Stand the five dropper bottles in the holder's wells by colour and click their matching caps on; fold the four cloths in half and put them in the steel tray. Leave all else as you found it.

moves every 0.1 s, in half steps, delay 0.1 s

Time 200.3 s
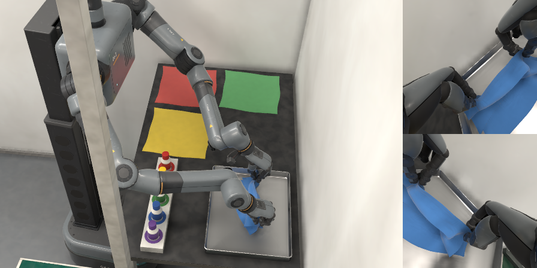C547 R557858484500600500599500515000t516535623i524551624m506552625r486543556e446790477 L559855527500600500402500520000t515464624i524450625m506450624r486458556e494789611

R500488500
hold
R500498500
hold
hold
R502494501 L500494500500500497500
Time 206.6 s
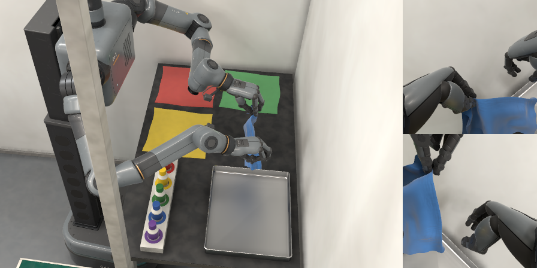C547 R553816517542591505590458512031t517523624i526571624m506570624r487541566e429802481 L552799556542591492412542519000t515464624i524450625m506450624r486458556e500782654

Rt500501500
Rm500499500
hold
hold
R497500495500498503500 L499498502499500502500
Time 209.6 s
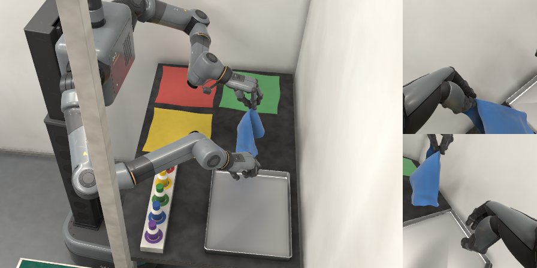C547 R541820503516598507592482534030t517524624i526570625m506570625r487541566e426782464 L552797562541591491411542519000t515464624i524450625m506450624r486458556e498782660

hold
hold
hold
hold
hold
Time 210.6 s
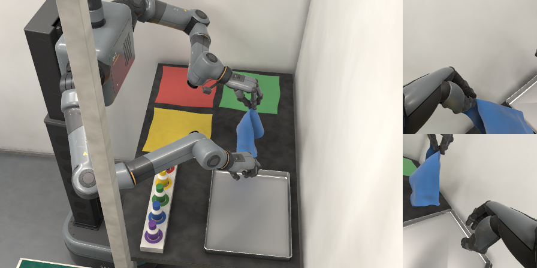C547 R541820503516598507592482534030t517524624i526570625m506570625r487541566e426782464 L552797562541591491411542519000t515464624i524450625m506450624r486458556e498782660

hold
hold
hold
hold
hold
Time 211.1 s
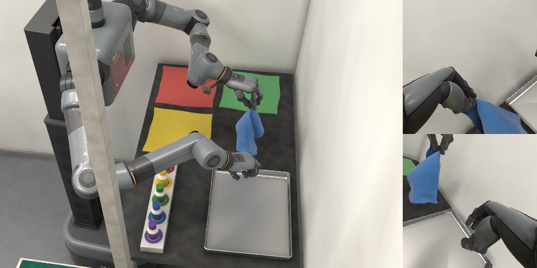C547 R541820503516598507592482534030t517524624i526570625m506570625r487541566e426782464 L552797562541591491411542519000t515464624i524450625m506450624r486458556e498782660

hold
hold
hold
hold
hold
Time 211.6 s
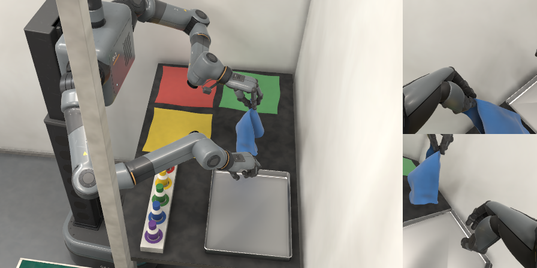C547 R541820503516598507592482534030t517524624i526570625m506570625r487541566e426782464 L552797562541591491411542519000t515464624i524450625m506450624r486458556e498782660

hold
hold
hold
hold
hold
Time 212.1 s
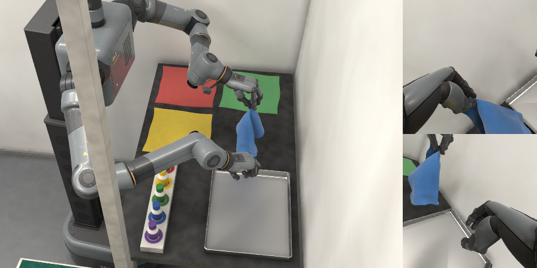C547 R541820503516598507592482534030t517524624i526570625m506570625r487541566e426782464 L552797562541591491411542519000t515464624i524450625m506450624r486458556e498782660

hold
hold
hold
hold
hold
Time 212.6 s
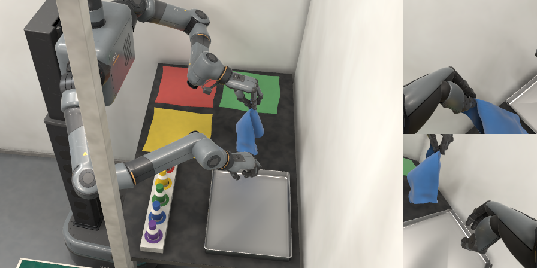C547 R541820503516598507592482534030t517524624i526570625m506570625r487541566e426782464 L552797562541591491411542519000t515464624i524450625m506450624r486458556e498782660

hold
hold
hold
hold
hold
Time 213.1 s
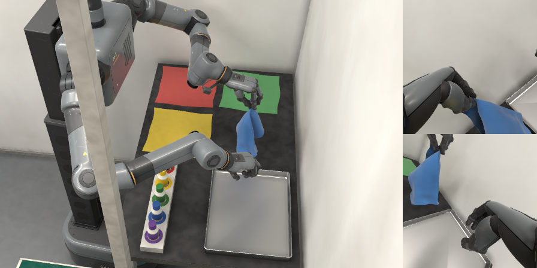C547 R541820503516598507592482534030t517524624i526570625m506570625r487541566e426782464 L552797562541591491411542519000t515464624i524450625m506450624r486458556e498782660

hold
hold
L500500500498502499500e494508501
Le479540488
L498498499e464568474
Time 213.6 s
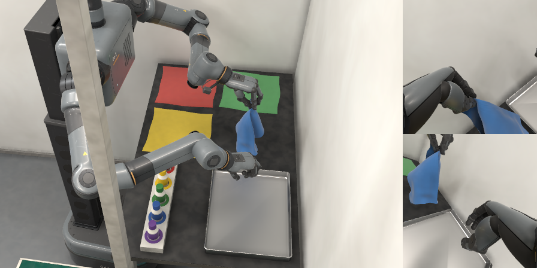C547 R541820503516598507592482534030t517524624i526570625m506570625r487541566e426782464 L552797562541591490412542520000t515464624i524450625m506450624r486458556e496785659

Le455576464
L500498500e450574457
L502500501e448568453
Le444562448
Le441556443
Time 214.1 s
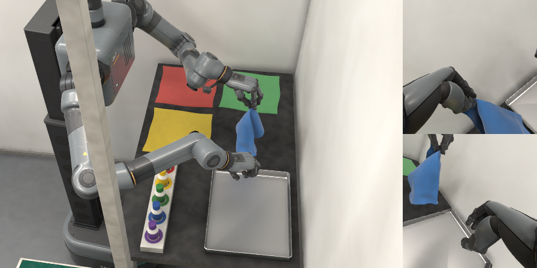C547 R541820503516598507592482534030t517524624i526570625m506570625r487541566e426782464 L552797562541591490411542520000t515464624i524450625m506450624r486458556e482805648

Le440550437
L500500500500498500500e448536446
Le472516470
hold
L500500503
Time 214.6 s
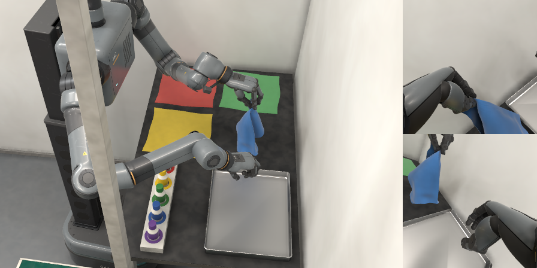C547 R541820503516598507592482534030t517524624i526570625m506570625r487541566e426782464 L552797562541591490411542519000t515464624i524450625m506450624r486458556e472812637

hold
hold
L500504500
L500512503
L501520508
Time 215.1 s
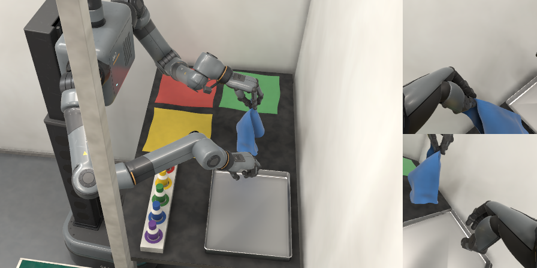C547 R541820503516598507592482534030t517524624i526570625m506570625r487541566e426782464 L552798562541591491411542519000t515464624i524450625m506450624r486458556e472813638

L504524511
L504528514
L505534517
L507536521
L507536526
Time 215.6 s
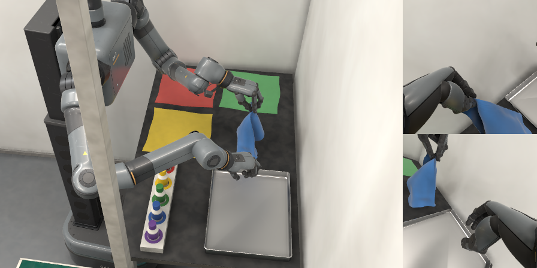C547 R541820503516598507592482534030t517524624i526570625m506570625r487541566e426782464 L553807567541591491411542519000t515464624i524450625m506450624r486458556e467815643

L508532532502500501500
L511528537502500507500
L513524538501500508500
L513522538502500507500
L511522537502500507500
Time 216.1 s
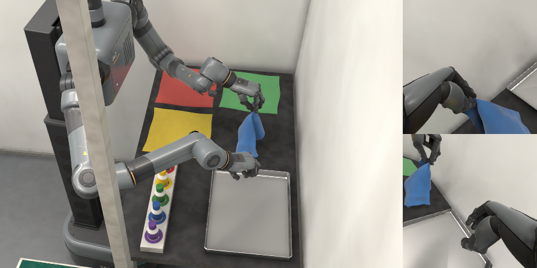C547 R541820503516598507592482534030t517524624i526570625m506570625r487541566e426782464 L556814575537593492410538520000t515464624i524450625m506450624r486458556e465815648

L510524539502500507500e496496527
L510526539502500507500e496496527
L510526536501500508500e495498522
L511528534501500508500
L512530533502500507500
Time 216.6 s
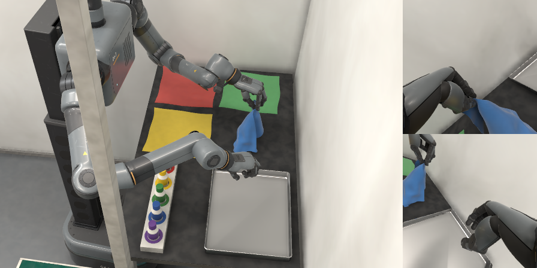C547 R541820503516598507592482534030t517524624i526570625m506570625r487541566e426782464 L559822587529595493407530521000t515464624i524450625m506450624r486458556e463814656

L511532532502500507500
L509532533503500510500
L509532533503500510500
L511532532501500508500
L511534532501500508500
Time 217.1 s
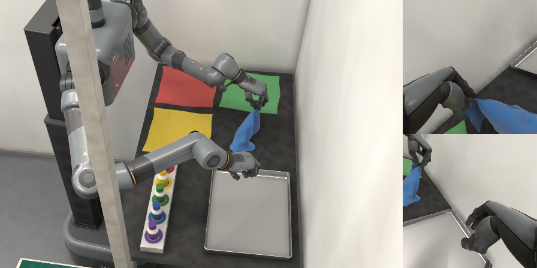C547 R541820503516598507592482534030t517524624i526570625m506570625r487541566e426782464 L562831596521598495405522521000t515464624i524450625m506450624r486458556e462813660

L509534530502500507500
L509534530502500507500
L510534529501500508500
L509536527503500510500
L509534527504500508500
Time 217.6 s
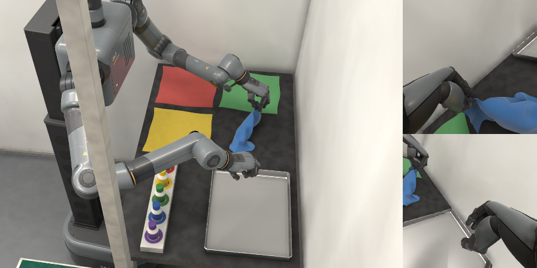C547 R541820503516598507592482534030t517524624i526570625m506570625r487541566e426782464 L564841604513599497403514522000t515464624i524450625m506450624r486458556e462812663

L510536529502500507500
L510536526501500508500
L510534523501500508500
L508530522501500508500
L508528519502500507500
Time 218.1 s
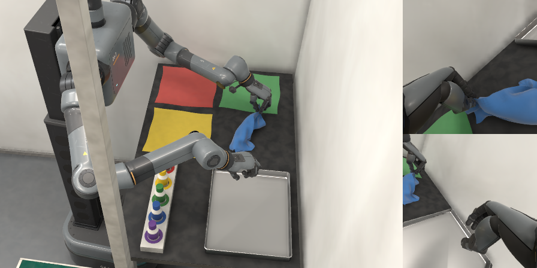C547 R541820503516598507592482534030t517524624i526570625m506570625r487541566e426782464 L567851611506600498403506522000t515464624i524450625m506450624r486458556e464811664

L506524515502498507500
L506520512
L504516511502500504500
L504512508
L502508507500500503500
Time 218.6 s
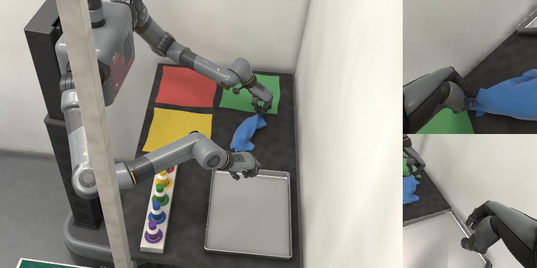C547 R541820503516598507592482534030t517524624i526570625m506570625r487541566e426782464 L568856614501600500402501522000t515464624i524450625m506450624r486458556e465810664

hold
hold
hold
R502502507t500496500i500504500m500504500
R503504515
R504506524499502502500
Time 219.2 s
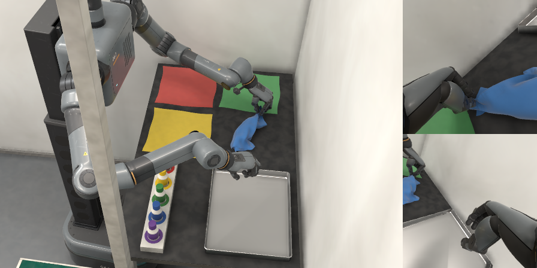C547 R541820504516598507592482534035t517521624i526573625m506573625r487541566e426783465 L568856615500600500402500521000t515464624i524450625m506450624r486458556e465810664

R507508533498504503500
R509510543498504503500
R511514550499504504500
R512516558499504504500
R513518564499506504500
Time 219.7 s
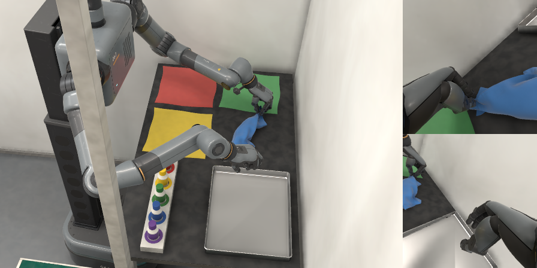C547 R544824516513599505594487531038t517520624i526574625m506574625r487541566e433789470 L568856615500600500402500521000t515464624i524450625m506450624r486458556e465810664

R513520567498506506500
R513520567498506506500 L500500500
R515518568499506504500
R513518567499506504500
R513518567498506506500
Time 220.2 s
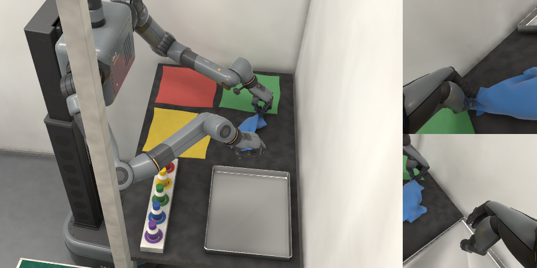C547 R548828533508600503596492526038t517520624i526574625m506574625r487541566e442794479 L568857615500600500402500521000t515464624i524450625m506450624r486458556e465810664

R513518567498506506500
R513518567498504506500
R513520567499504504500
R515520568499506504500
R514524565498506506500
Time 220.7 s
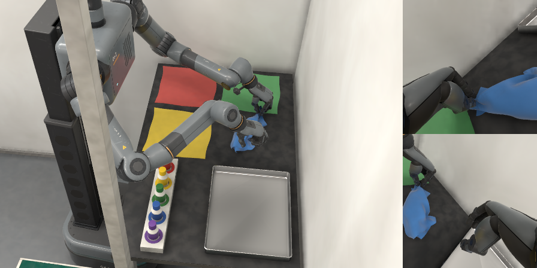C547 R552834553502600501598498520038t517520624i526574625m506574625r487541566e455799495 L568857615500600500402500521000t515464624i524450625m506450624r486458556e465810664

R511528563498504503500
R508534560
R506540556e516504538
R506544553
R507546546
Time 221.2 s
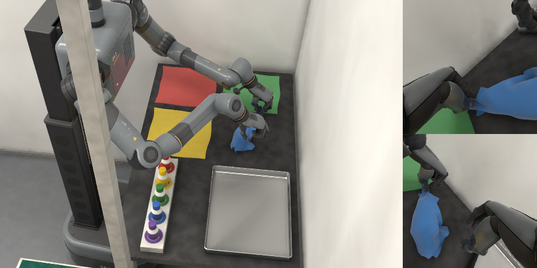C547 R554844570500600499598500519038t517520624i526574625m506574625r487541566e461800507 L568856615500600500402500521000t515464624i524450625m506450624r486458556e465810664

R506550541
R503550528
R500550516
R499546504
R500540500
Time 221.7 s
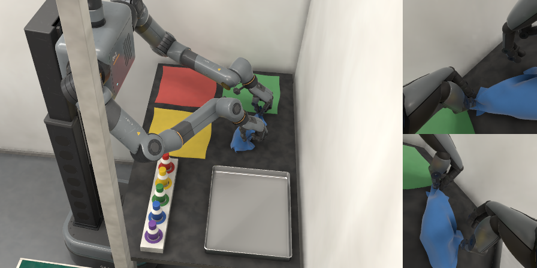C547 R555858576500600499598500519038t517520624i526574625m506574625r487541566e461803515 L568857615500600500402500521000t515464624i524450625m506450624r486458556e465810664

R500532500
R500524500
R500518500
R500512500
R498506499
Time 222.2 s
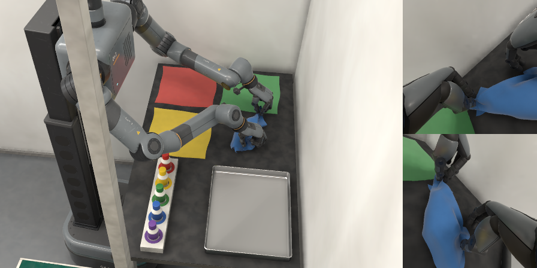C547 R555864576500600500598500519038t517520624i526574625m506574625r487541566e461804517 L568857615500600500402500521000t515464624i524450625m506450624r486458556e465810664

hold
R500500500
hold
R500500500
R500502500
R500504500
R500504500
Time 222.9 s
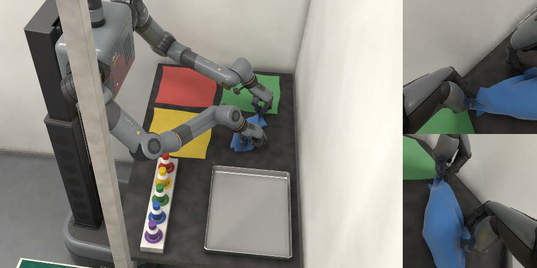C547 R555865576500600500598500519038t517520624i526574625m506574625r487541566e460804517 L568857615500600500402500521000t515464624i524450625m506450624r486458556e465810664

R500504500
R498504499
R498504499
R500504500
R500506500
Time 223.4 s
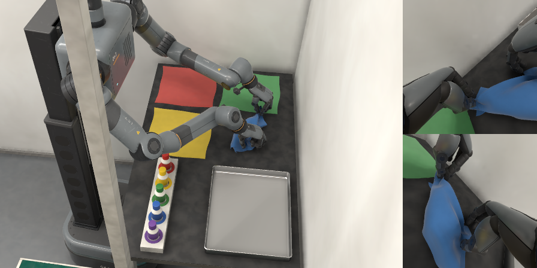C547 R555866576500600500598500519038t517520624i526574625m506574625r487541566e460804517 L568857615500600500402500521000t515464624i524450625m506450624r486458556e465810664

R500506500
hold
R500504500
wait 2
Rt500506500i500495500m500495500
hold
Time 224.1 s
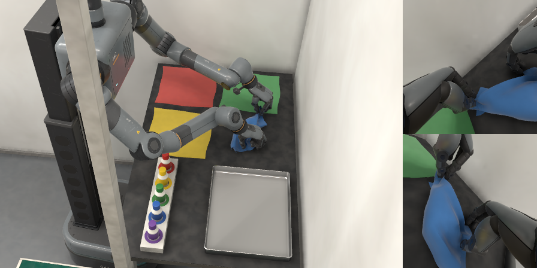C547 R555867576500600500598500519038t516519623i526574625m506574625r487541566e460804518 L568856615500600500402500521000t515464624i524450625m506450624r486458556e465810664

Ri500495500m500495500
Rt501506500i500495500m500494500
Rt501506500i500495500m500495500
R501506498i500495500m500494500
Rt501502500i500495500m500494500
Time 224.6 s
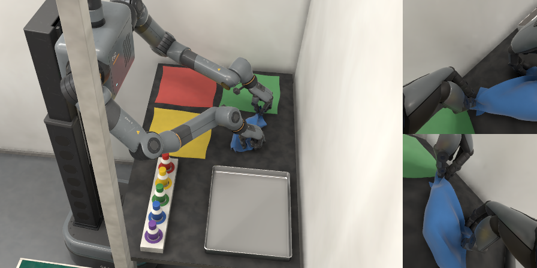C547 R555867576500600500598500519025t516523624i525565625m506564625r487541566e460804518 L568856615500600500402500521000t515464624i524450625m506450624r486458556e465810664

Ri500495500m500494500
R501506498i499495500m500494500
Ri499494500m500494500
Ri499494500m500494500
Ri499494499m500494499
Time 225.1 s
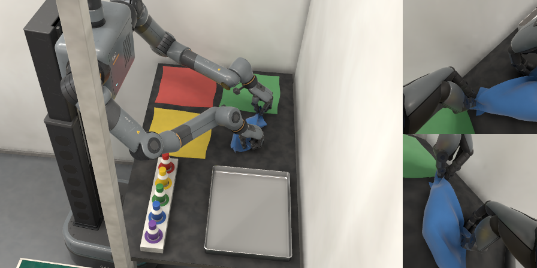C547 R555867576500600500598500519018t516522624i524558625m506555625r487541566e461804518 L568856615500600500402500521000t515464624i524450625m506450624r486458556e465810664

Ri499493499m500494499
Ri499493500m500494500
hold
Ri500495499
Rt501516497i500495498m500496497r500500499
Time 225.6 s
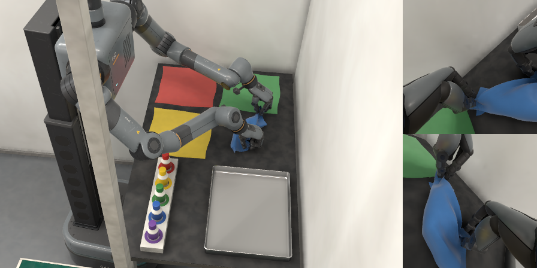C547 R555867576500600500598500519010t516522624i524550625m506547625r487541566e461804518 L568856615500600500402500521000t515464624i524450625m506450624r486458556e465810664

Rt502527493i499491496m500492494r500500497
Rt503533489i499488495m500489493
Ri499488495m500490494r500500497
Rt504527489r500500497
Rt504528489i499487494
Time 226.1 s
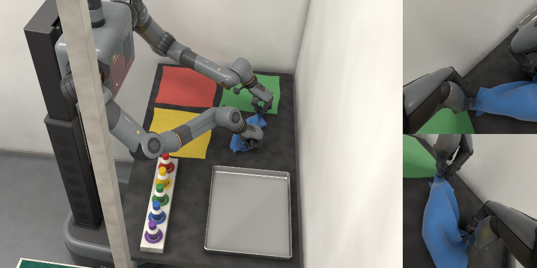C547 R555867576500600500598500519000t516530623i524548624m506545623r487541562e460804518 L568856615500600500402500521000t515464624i524450625m506450624r486458556e465810664

Rr500500497
Rt504529490m500489494
R498506499r500501497
hold
R500508500t504529489i499486493r500501498
R500508500r500501498
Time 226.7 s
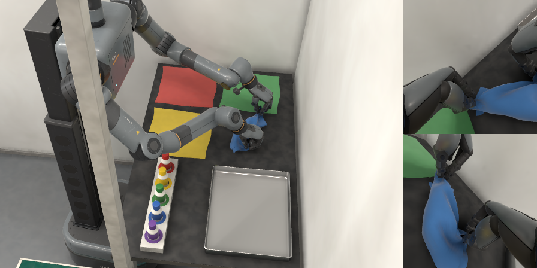C547 R555867576501600500598499519000t516531624i524547624m506545624r487542558e460804518 L568856615500600500402500521000t515464624i524450625m506450624r486458556e465810664

Rt504529489
hold
hold
R498500499
R498494499 L500500500
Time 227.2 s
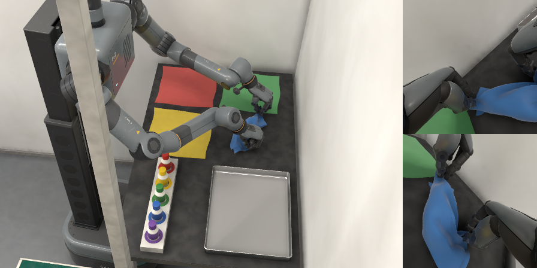C547 R555866576500600500598500519000t517534623i524549624m506543623r486543556e460804518 L568856615500600500402500521000t515464624i524450625m506450624r486458556e465810664

R500486500i499485493 L500496500
R500476500 L500494500
R498468499502502501500 L497490500
R500464497 L497488500
R501458498 L496482499502502501500
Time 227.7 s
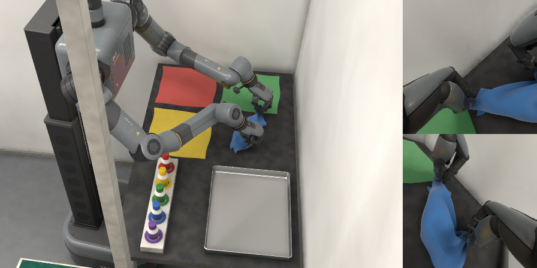C547 R555860576500600500598500518000t517534623i524549624m506543623r486543556e461804516 L568855615500600500402500521000t515464624i524450625m506450624r486458556e465810665

R502456497500502500500 L496474499
R504456495 L496466499500502500500e504492514
R504456495500502500500 L493462499
R504456495499504502500 L493460499
R504458495 L494460498500502500500
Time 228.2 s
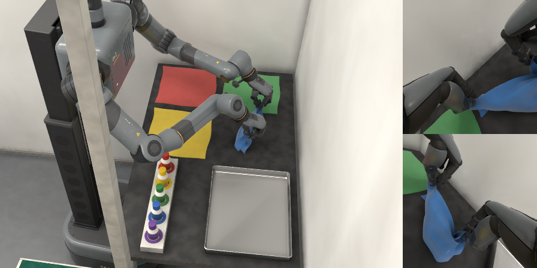C547 R556848575499600500599501515000t517534623i524549624m506543623r486543556e462802514 L566845615500600500403500523000t515464624i524450625m506450624r486458556e466808667

R504458495500502500500 L494460498
R504458495500504500500 L494462498
R504460495e512486492 L494464498500502500500
R504464495498502499500 L494466498
R502470494500502500500 L496472499
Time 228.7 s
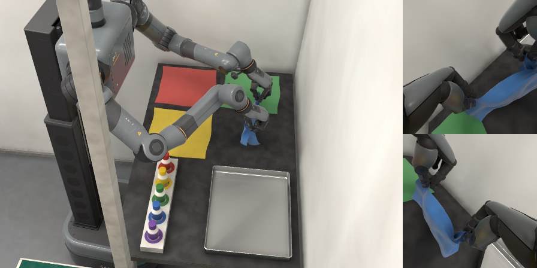C547 R557837574500600500599500513000t517534623i524549624m506543623r486543556e465799512 L565835614500600500403500524000t515464624i524450625m506450624r486458556e467807669

R502474497500502500500 L496476499
R501478498500502500500 L496478499
R501480498 L497482500500502500500
R501486498 L499488502
R501490498 L500492500
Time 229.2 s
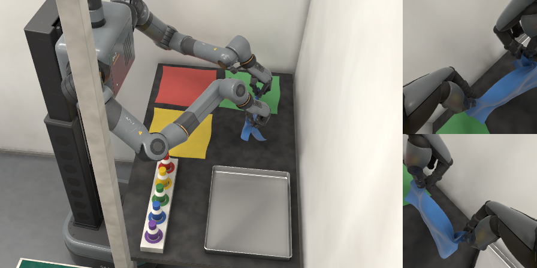C547 R558831573500600500599500511000t517534623i524549624m506543623r486543556e466798511 L564830614500600500403500525000t515464624i524450625m506450624r486458556e468806670

L498494499
L498498499
hold
hold
L500500500
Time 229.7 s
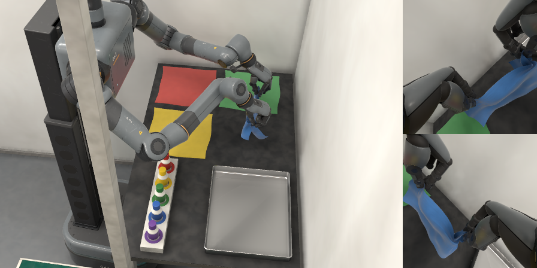C547 R558830573500600500599500512000t517534623i524549624m506543623r486543556e466797511 L564829614500600500403500525000t515464624i524450625m506450624r486458556e469806670

hold
hold
hold
hold
hold
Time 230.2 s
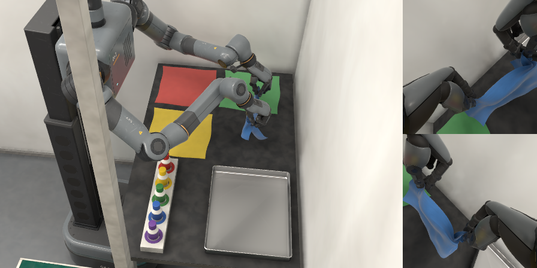C547 R558830573500600500599500512000t517534623i524549624m506543623r486543556e466797511 L564829614500600500403500525000t515464624i524450625m506450624r486458556e469806670

hold
hold
hold
hold
hold
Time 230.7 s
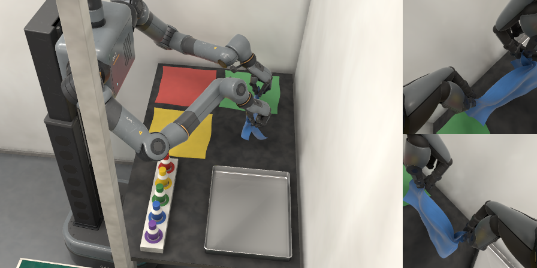C547 R558830573500600500599500512000t517534623i524549624m506543623r486543556e466797511 L564829614500600500403500525000t515464624i524450625m506450624r486458556e469806670

hold
hold
hold
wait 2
R499500494
R500498490
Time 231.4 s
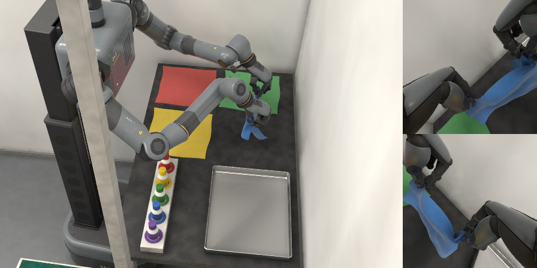C547 R558830572500600500599500512000t517534623i524549624m506543623r486543556e466797511 L564829614500600500403500525000t515464624i524450625m506450624r486458556e469806670

R499498489
R499500489
R500500487
R500498487
R502498488
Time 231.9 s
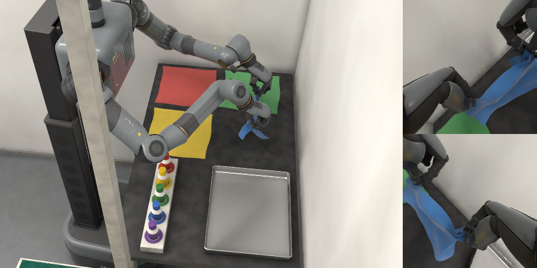C547 R558830569500600500599500512000t517534623i524549624m506543623r486543556e465798509 L564829614500600500403500525000t515464624i524450625m506450624r486458556e469806670

R500500490
R500500490
R500498490
R500498490
R500500490
